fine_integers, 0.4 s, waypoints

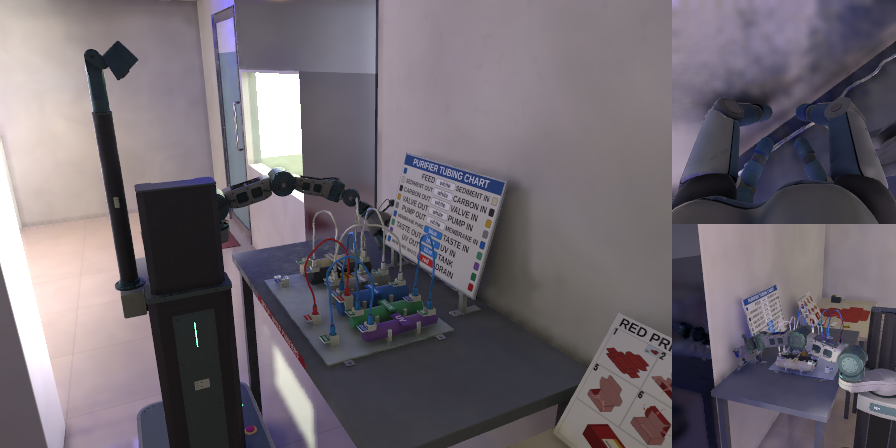R -45 -819 46, -44 -59 -67, -29 81 -52, 51, tips 0 -35 158, 35 0 158, 0 35 157, -35 0 157. Base. Camera -1597 119 728, 87 -37 -32, -40 -92 -2
-4506,-81912,4585,1847,-24635,8200,5055,0,-3461,15780,3498,0,15760,0,3493,15744,-3499,0,15743,0,0,0

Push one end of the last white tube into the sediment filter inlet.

-5158,-82489,2832,1865,-24610,8264,5111,0,-3464,15776,3554,0,15771,0,3560,15768,-3509,0,15738,6,0,1
